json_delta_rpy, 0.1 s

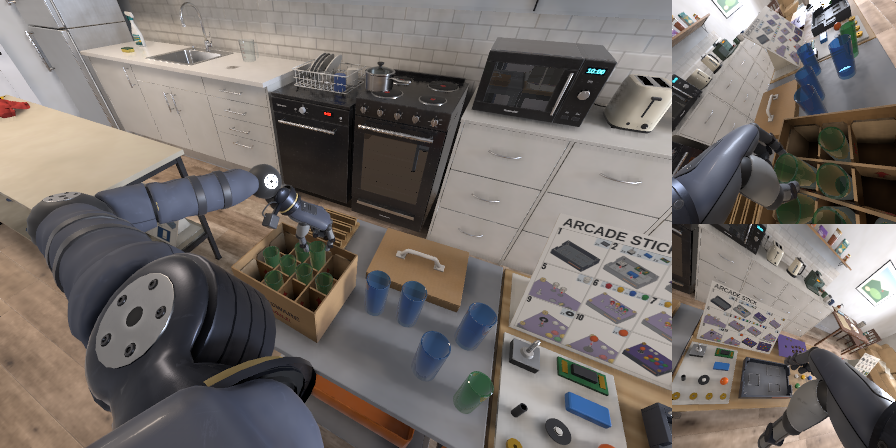R 451 -217 1270, 0 0 -100, 100 0 0, 96, tips 15 -12 123, 21 106 124, 4 106 125, -13 107 122, -28 104 102. L 353 504 943, -1 0 -100, -86 52 0, 23, tips 15 -21 124, 16 -72 126, 7 -45 63, -10 -42 56, -22 -42 51. Base. Head 54 42. Camera 99 68 1475, 43 60 -67, 81 -58 0

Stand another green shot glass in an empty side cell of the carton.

{"left": {"position": {"x": 0.7, "y": -0.1, "z": -8.3}, "grip": 0.08}}
